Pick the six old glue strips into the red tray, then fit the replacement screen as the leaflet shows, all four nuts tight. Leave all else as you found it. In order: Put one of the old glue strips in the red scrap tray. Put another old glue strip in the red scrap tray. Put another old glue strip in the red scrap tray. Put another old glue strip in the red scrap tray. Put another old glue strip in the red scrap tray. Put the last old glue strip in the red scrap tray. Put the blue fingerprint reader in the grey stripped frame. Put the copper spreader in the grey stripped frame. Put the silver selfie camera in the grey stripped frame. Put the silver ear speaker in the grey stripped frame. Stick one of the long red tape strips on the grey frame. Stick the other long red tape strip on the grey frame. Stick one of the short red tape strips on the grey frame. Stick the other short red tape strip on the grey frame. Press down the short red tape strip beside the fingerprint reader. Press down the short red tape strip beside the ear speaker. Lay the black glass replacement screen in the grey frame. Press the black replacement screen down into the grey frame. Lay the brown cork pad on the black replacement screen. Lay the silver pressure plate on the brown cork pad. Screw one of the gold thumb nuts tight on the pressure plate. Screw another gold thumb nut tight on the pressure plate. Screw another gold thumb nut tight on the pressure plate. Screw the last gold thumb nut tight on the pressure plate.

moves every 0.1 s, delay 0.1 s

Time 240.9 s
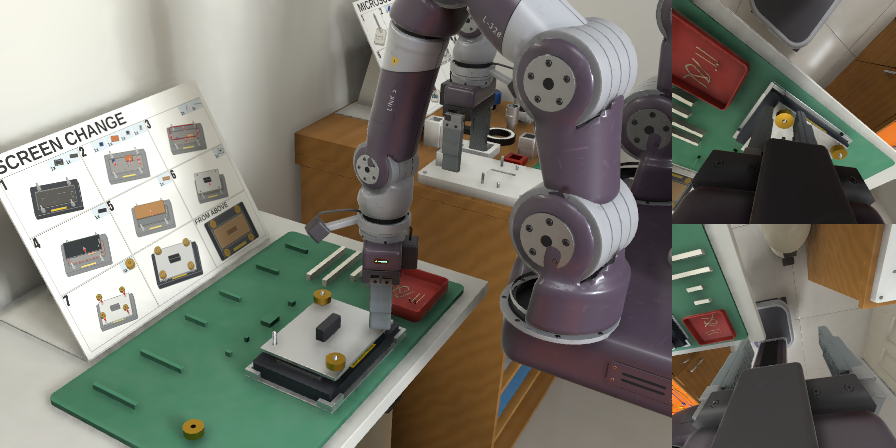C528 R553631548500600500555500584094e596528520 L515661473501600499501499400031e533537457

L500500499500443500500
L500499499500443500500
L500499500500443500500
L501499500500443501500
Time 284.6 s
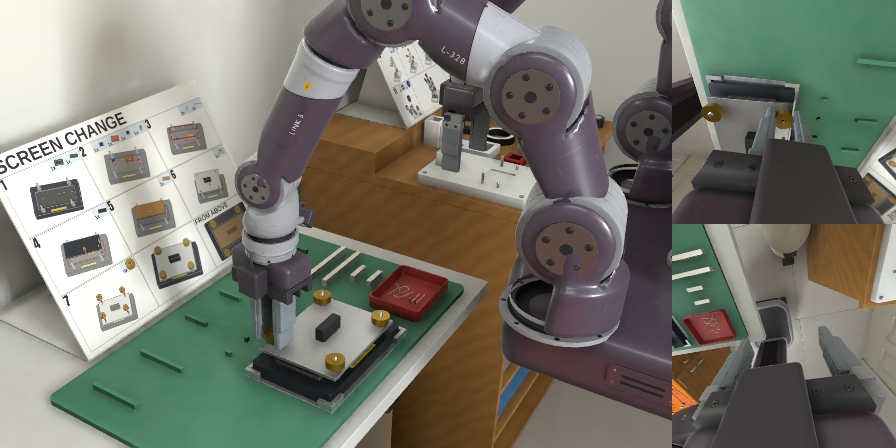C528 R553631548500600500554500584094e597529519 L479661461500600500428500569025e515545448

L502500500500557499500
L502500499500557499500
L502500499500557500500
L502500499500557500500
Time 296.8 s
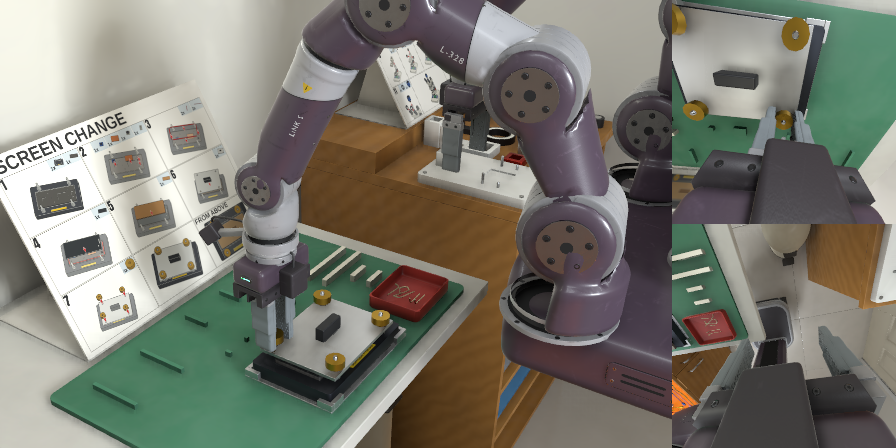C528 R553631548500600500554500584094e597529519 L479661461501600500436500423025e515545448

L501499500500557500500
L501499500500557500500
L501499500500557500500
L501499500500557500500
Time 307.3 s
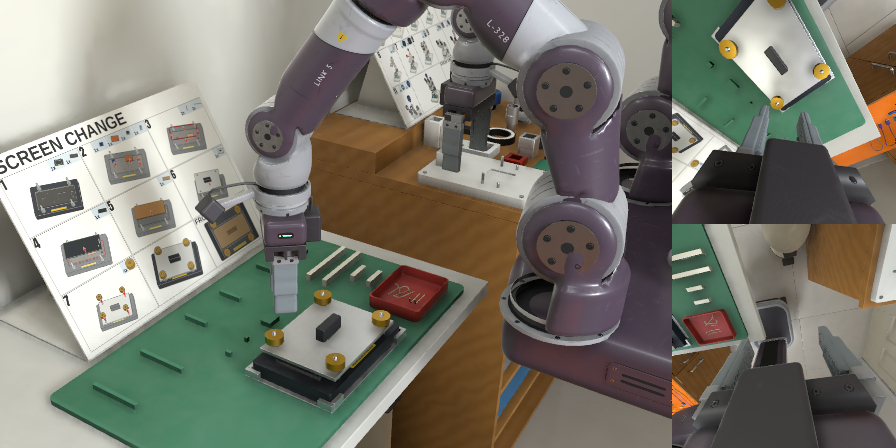C528 R553631548500600500555500584094e597529519 L484642459499600500515500401057e527534443

L509484494500500499523
L506490496
L503495498
hold
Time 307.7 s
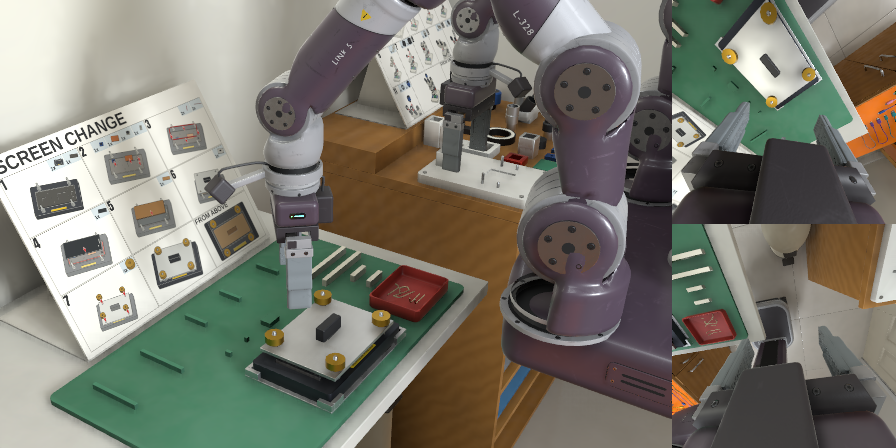C528 R553631548500600500555500584094e597529519 L487636456500600500515500401094e534530440

hold
hold
hold
L501499500
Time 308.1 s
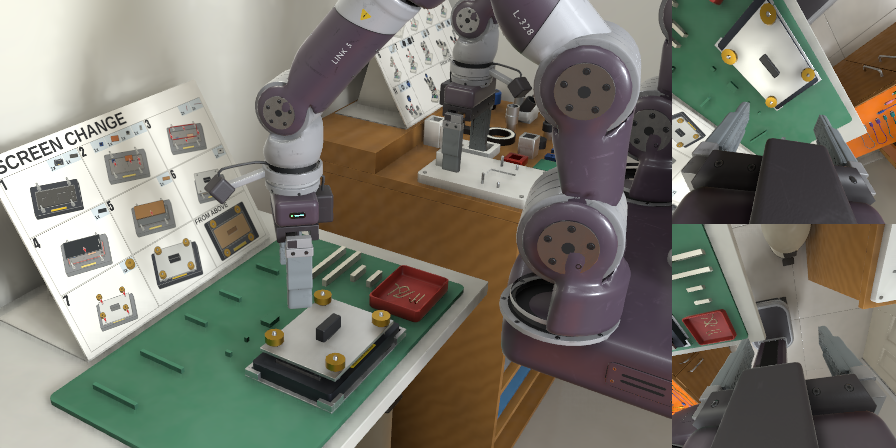C528 R553631548500600500554500584094e597529519 L487636456501600500515500401094e534530440

hold
hold
hold
hold
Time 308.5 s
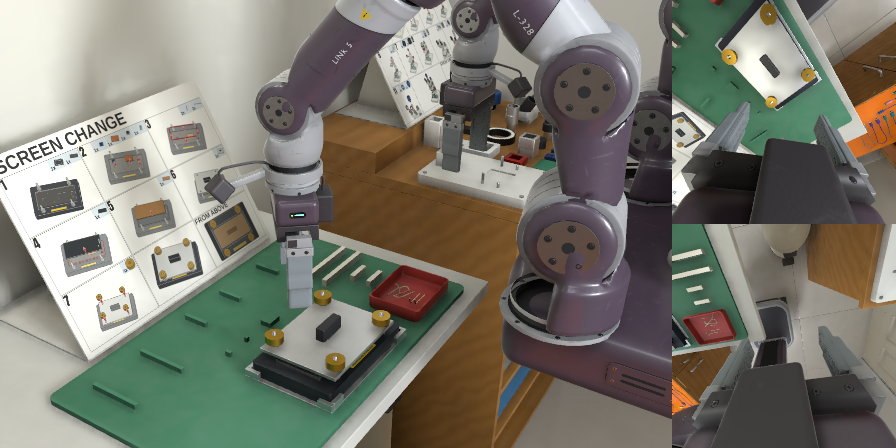C528 R553631548500600500554500584094e597529519 L487636456501600500515500401094e534530440

done
